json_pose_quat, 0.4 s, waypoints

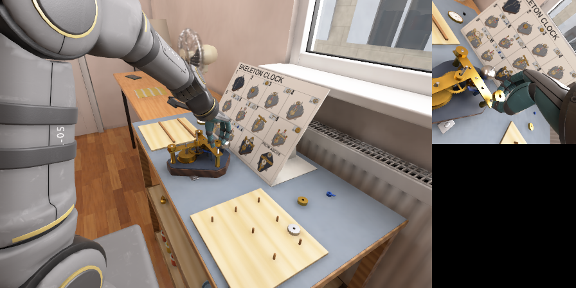R 429 293 113, 0 0 -100, 96 26 0, 19, tips 14 22 104, 21 55 105, 6 53 105. Base. Camera 158 -196 428, 41 76 -50, 88 -47 1
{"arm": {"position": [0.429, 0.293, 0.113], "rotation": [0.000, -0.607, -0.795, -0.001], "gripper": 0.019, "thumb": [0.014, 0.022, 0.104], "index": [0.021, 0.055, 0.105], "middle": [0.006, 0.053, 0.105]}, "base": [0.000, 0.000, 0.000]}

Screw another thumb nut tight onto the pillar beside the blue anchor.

{"arm": {"position": [0.429, 0.293, 0.110], "rotation": [0.000, -0.605, -0.796, 0.000], "gripper": 0.005, "thumb": [0.015, 0.027, 0.103], "index": [0.020, 0.052, 0.105], "middle": [0.006, 0.052, 0.105]}}
